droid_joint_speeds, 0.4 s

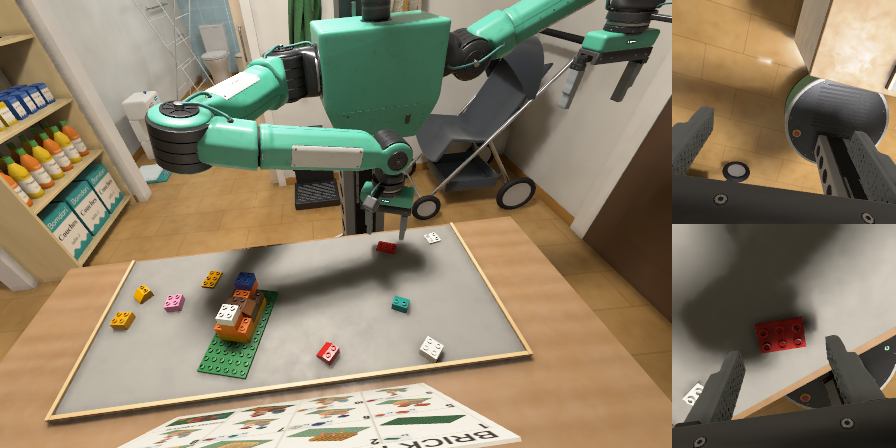R joints 93 30 -105 123 -96 77 122, 425 -70 70, 0 0 -100, -47 -88 0, 66. L joints -7 116 25 126 -59 88 -137, 398 371 319, 0 0 -100, 0 -100 0, 110. Torso joints 612. Base. Camera 954 -251 567, -76 9 -65, 17 98 -7

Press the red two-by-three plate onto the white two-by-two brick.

[-0.01, -0.04, -0.02, -0.01, -0.03, -0.02, 0.04, 0.40, 0.00, 0.00, 0.00, 0.00, -0.01, 0.00, 0.00, 0.00, 0.003, 0.000, 0.000, 0.000]
